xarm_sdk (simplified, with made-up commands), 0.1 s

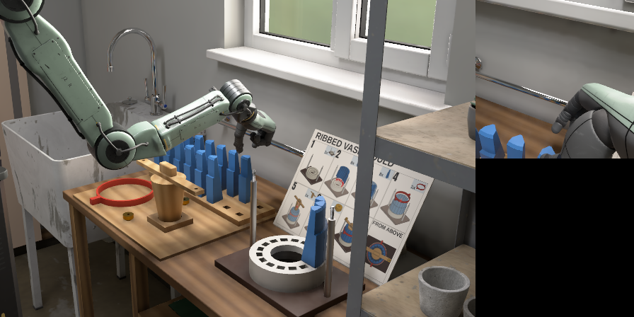R 704 -157 206, 16 39 -91, 96 -28 5, 22, tips 19 28 148, 20 84 150, 8 53 89, -13 48 80. Camera -701 -1155 814, 75 56 -35, 59 -80 0
arm.set_servo_cartesian([704.2, -156.9, 206.1, 176.6, -24.5, 75.4])
arm.set_gripper_position(161)
arm.move_thumb(19.3, 27.7, 148.2)
arm.move_index(19.9, 84.4, 149.7)
arm.move_middle(8.0, 52.9, 89.3)
arm.move_ring(-13.3, 48.3, 79.7)

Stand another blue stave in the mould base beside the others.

arm.set_servo_cartesian([704.5, -156.5, 203.3, 176.3, -24.8, 75.4])
arm.set_gripper_position(160)
arm.move_thumb(19.1, 27.6, 148.2)
arm.move_index(19.9, 83.7, 149.6)
arm.move_middle(8.0, 53.2, 88.7)
arm.move_ring(-13.3, 48.0, 79.2)
